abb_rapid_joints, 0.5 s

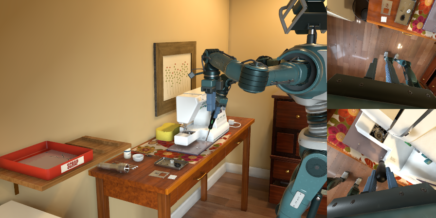R joints 85 35 -101 98 -113 71 -157, 523 -144 948, 30 -3 -95, 68 -70 23, 25. L joints 92 77 -80 123 97 -99 46, 358 328 1096, 1 0 -100, 1 -100 0, 24. Torso joints 469. Base. Camera -138 1598 1382, 48 -85 -21, -87 -49 -2
T_ROB_R: MoveAbsJ [85.3,34.9,-101.4,97.6,-113.1,70.9,-157.0], vmax, fine, tool0;
T_ROB_R: g_MoveTo 25.3;
T_ROB_L: MoveAbsJ [91.9,77.2,-80.0,122.5,96.7,-99.3,46.3], vmax, fine, tool0;
T_ROB_L: g_MoveTo 24.3;
Set_torso [468.8];
Set_base [0.0,0.0,0.0];

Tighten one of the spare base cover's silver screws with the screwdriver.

T_ROB_R: MoveAbsJ [82.8,35.2,-98.6,97.8,-115.1,72.7,-134.6], vmax, fine, tool0;
T_ROB_R: g_MoveTo 0.3;
T_ROB_L: MoveAbsJ [91.9,77.2,-80.0,122.5,96.7,-99.4,46.3], vmax, fine, tool0;
T_ROB_L: g_MoveTo 24.8;
Set_base [0.1,0.0,0.0];
